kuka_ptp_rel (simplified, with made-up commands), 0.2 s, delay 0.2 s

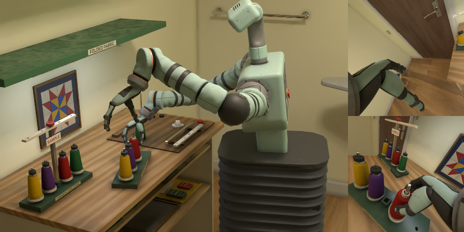R joints 54 31 -47 95 62 -68 76, 537 11 107, -10 45 -89, 97 23 1, 37, tips 13 14 104, 18 63 105, 3 65 106. L joints -9 103 42 104 114 -115 97, 409 522 394, 0 0 -100, -71 -71 0, 81, tips 13 10 103, 18 -89 104, 3 -90 105. Torso joints 244. Base. Camera -64 1917 948, 21 -92 -34, -98 -21 -3

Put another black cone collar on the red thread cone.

R: PTP_REL {A1 1.44, A2 2.46, A3 1.38, A4 2.06, A5 3.73, A6 -2.31, A7 0.60}
R: GRIP(35.9)
R: SET_thumb({thumb_x 0.0, thumb_y 5.3, thumb_z 0.0})
R: SET_index({index_x 0.0, index_y -5.8, index_z 0.0})
R: SET_middle({middle_x -0.1, middle_y -6.2, middle_z 0.1})
L: PTP_REL {A1 0.00, A2 0.00, A3 0.04, A4 0.05, A5 0.04, A6 -0.07, A7 0.07}
